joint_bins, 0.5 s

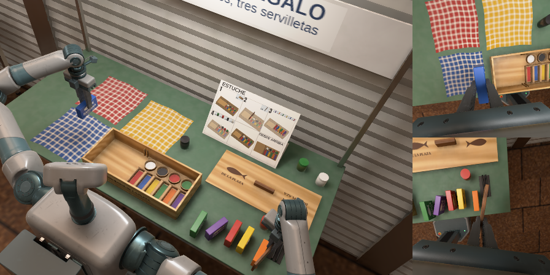R joints 38 99 -20 124 106 -100 47, 364 -521 230, 0 0 -100, -27 -96 0, 7. L joints 121 68 -103 105 105 -102 38, 520 449 267, 0 0 -100, 0 -100 0, 27. Torso joints 694. Base. Camera -221 -472 1390, 59 26 -77, 49 -87 8

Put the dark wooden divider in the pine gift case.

149 99 112 142 115 113 148 8 128 128 128 128 128 128 128 41 129 128 128 128
